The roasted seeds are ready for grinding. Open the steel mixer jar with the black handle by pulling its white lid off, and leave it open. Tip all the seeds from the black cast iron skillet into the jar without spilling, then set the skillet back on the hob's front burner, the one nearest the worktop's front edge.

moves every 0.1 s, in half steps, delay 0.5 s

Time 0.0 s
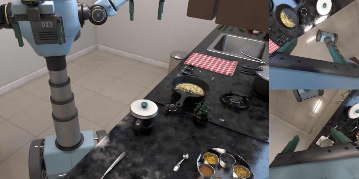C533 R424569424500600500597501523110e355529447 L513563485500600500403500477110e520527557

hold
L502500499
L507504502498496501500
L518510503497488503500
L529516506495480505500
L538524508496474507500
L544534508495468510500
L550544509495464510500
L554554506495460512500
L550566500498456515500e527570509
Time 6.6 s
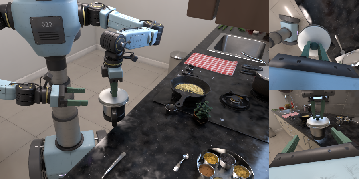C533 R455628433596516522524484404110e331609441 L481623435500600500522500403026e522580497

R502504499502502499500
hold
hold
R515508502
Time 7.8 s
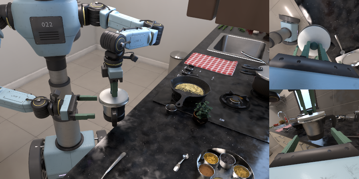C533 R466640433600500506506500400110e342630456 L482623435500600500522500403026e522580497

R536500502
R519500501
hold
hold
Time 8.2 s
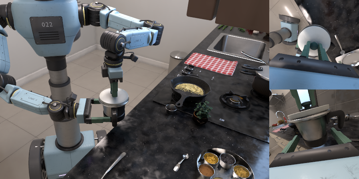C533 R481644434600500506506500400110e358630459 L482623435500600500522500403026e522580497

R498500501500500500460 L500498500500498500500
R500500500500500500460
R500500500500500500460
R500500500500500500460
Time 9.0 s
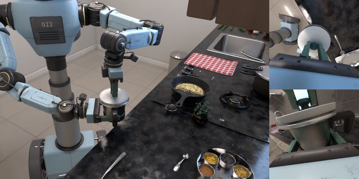C533 R488644435600500506506500400092e367628461 L482623434500600500523500403026e522580497

L498480501
L498474501501502502500
L498468501
L498460501
L498468501
L500472500
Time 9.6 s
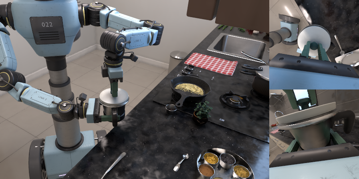C533 R488644435600500506506500400091e367628461 L482623435501600500523500403026e522580497

L500472500
L500482500
hold
hold
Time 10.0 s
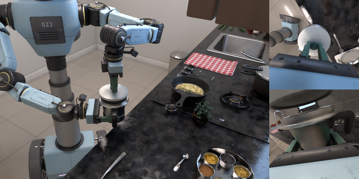C533 R488645435600500506506500400091e367628461 L481617435500600500522500403026e522578496

L516500512
L532498526
L556494542
L572494554
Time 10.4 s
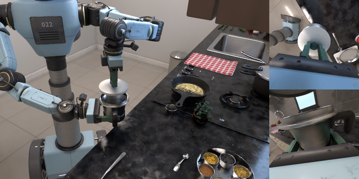C533 R488644435600500506506500400091e367628461 L482612434500600500523500403026e522576495

R500498500 L582494562
L587496565
L587506565
L582522562
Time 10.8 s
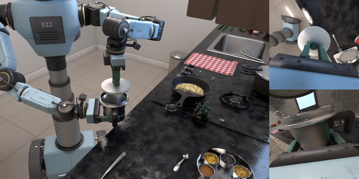C533 R488644435600500506506500400091e367628461 L485612437500600500523500403026e524576499

L569550551
L553576539
L534594526
L521604515
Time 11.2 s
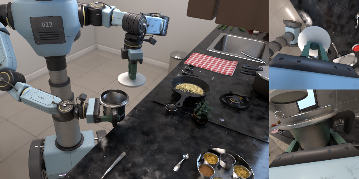C533 R488644435600500506506500400091e367628461 L502611449500600500523500403026e532575516

L513606511
L510606507e500514506
L508600506499498498500
L505590503
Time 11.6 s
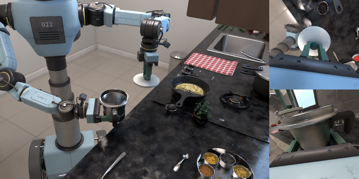C533 R488644435600500506506500400091e367628461 L517621460500600500523500403026e535577532

L502578501
L502562499
L500544500
L499532502500500500520
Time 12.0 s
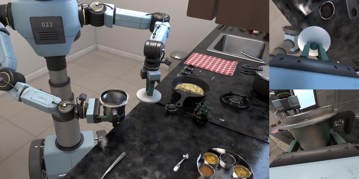C533 R488644435600500506506500400091e367628461 L520644463499600501522501403026e535580536

L501516502
L500504500
hold
L498496499
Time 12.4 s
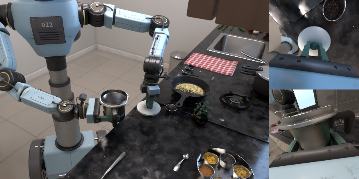C533 R488644435600500506506500400091e367628461 L521662463500600500523500403026e534585533

L500482500
L500462500
L495434497498500499500
L488412495496500499500
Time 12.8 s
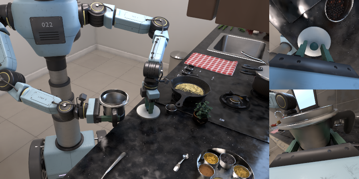C533 R488644435600500506506500400091e367628461 L521665463500600500523501403046e534586533

L481400493491500498500
L476398490489500497500
L469400486489500499500
L460404482489500499500
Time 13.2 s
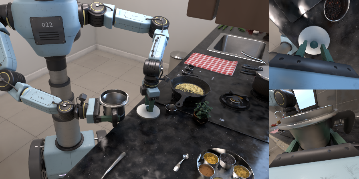C533 R488644435600500506506500400091e367628461 L521661463500600500523500403046e535585534

L441420477491500498500e501482473
L424440474493500498500e494490450
L410464468e491504432
L401488468e485508419
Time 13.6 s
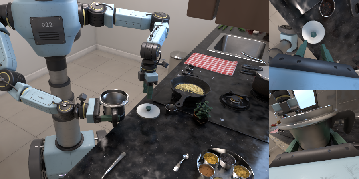C533 R488644435600500506506500400091e367628461 L517641462502600494523494403046e535580537

L401502468
L408504470
L427506477
L450504485
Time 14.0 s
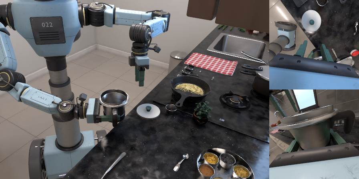C533 R488644435600500506506500400091e367628461 L505623457503599487523487404046e535577532

L475502493
hold
hold
hold
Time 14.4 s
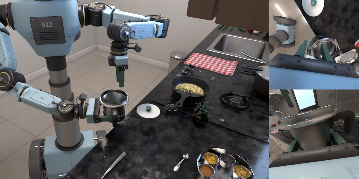C533 R488644435600500506506500400091e367628461 L485622451504599487523486404046e531579515

L499514496500500500495
L496530493
L493544490
L495548491
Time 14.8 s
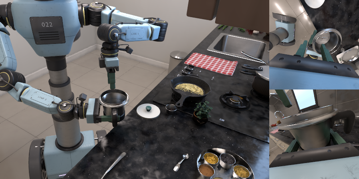C533 R488644435600500506506500400091e367628461 L478623449503599487523486404046e529580509

L498542492
L501530496
L499516498
hold
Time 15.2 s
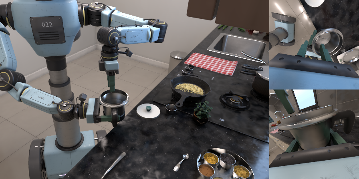C533 R488644435600500506506500400091e367628461 L477628447503599487523486404041e528583508

hold
L500500500500500500460
hold
hold
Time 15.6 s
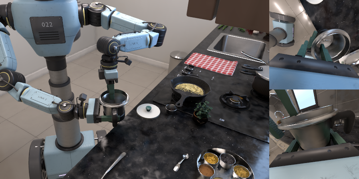C533 R488644435600500506506500400091e367628461 L477635446503599487523487404041e527586507

hold
L498500501500502500500
hold
hold
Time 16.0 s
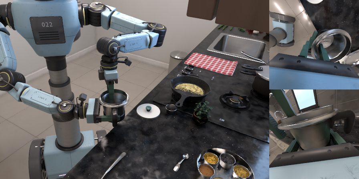C533 R488644435600500506506500400091e367628461 L477635446503599487523487404017e527586507

hold
R501498504498496499519
hold
hold
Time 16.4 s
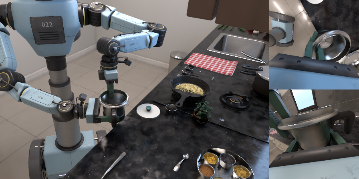C533 R488644434600500504504501400091e367628461 L477635446504599486525486404013e527586508

hold
L500496500
hold
R496500499
R481500499
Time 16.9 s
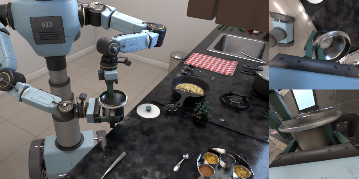C533 R489644435600499505505500400110e367628462 L477635446503599487523487404012e527586507

R460500497 L502498499
R432500496 L516500499498506499500
R409500495 L537504498498512501500
R398496498 L560506498498520501500
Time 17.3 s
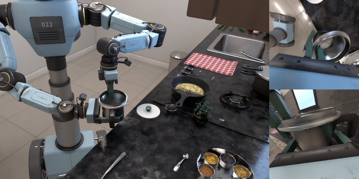C533 R488644435600499506506500400110e367628461 L477635446503599487523487404012e527586507

R394490501 L576508497500524500500
R392484508 L584510497499528498500
R393480512 L586510496498528499500
R396476513 L585512499498528499500
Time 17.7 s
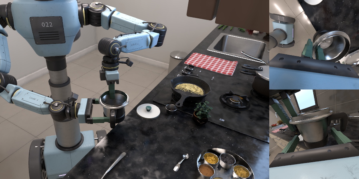C533 R478644434600500506506500400110e358630459 L479636446503599487520486403012e528586508

R396474513e395476509 L585516499498526499500e509488533
R396474513 L578526496498522501500
R394476514 L568534497498518501500
R394476514 L548544499499512498500
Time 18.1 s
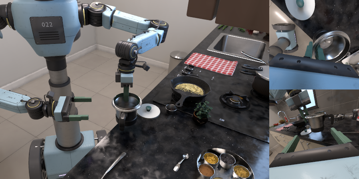C533 R454642435600500506506500400110e333631457 L496638445500599487501487401012e531584517

R396474513 L527546501
R399476512 L510538499
R406478512 L504524499498500501527
R426482511 L500510500
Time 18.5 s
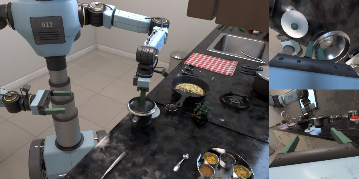C533 R432636438600500506506500400110e310626460 L513643444497599487483486402012e533583524

R450488506 L501506502
R475494501
hold
hold
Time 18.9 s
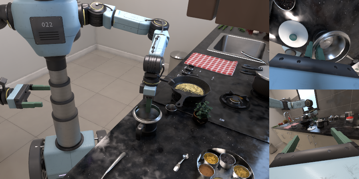C533 R410631441600500506506500400110e290620468 L518652444497599487480486403013e533585524

hold
hold
R500500500 L501482502
L499460504
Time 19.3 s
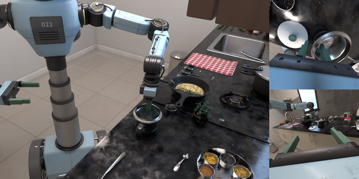C533 R400629442600500506506500400110e281615475 L518653444497599486480486403039e533586524

L500438508
L503430512500498500516
L514434513503490497500
L523450514507480494500
L532474516508472491500
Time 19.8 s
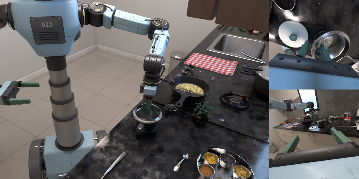C533 R400629442600500506506500400110e282615475 L518650444497599486480486403039e533585525

L538494516510468491500
L540502516509466489500
L540502516509466489500
L540502516511466488500
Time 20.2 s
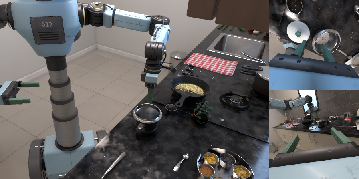C533 R400629442600500506506500400110e282615475 L520637447499599487484488402055e534581527

L538502516511466488500e499492488
L538500516509464489500e499492488
L538500516509464489500
L538502516509466489500
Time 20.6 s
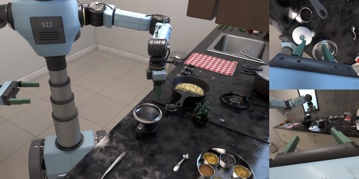C533 R400629442600500506506500400110e282615475 L528635450509599495508494400055e534580527

L538502516511466488500
L537500519511466488500
L536500517509466489500
L536500517509466489500
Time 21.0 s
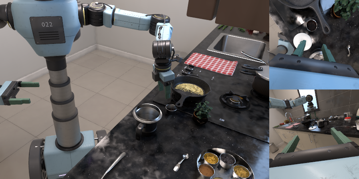C533 R400629442600500506506500400110e282615475 L538635454517598507537500407055e534579525

L538500516509466489500
L536500517509466489500
L534500517509466489500
L534500517509468489500
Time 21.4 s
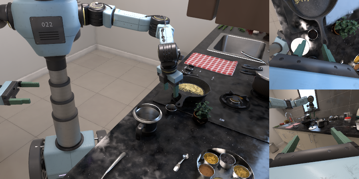C533 R400629442600500506506500400110e282615475 L545635457522596518557503418055e533580522

L532500516509470489500
L524500512508476491500
L517500508505484495500
L509498504503492497500
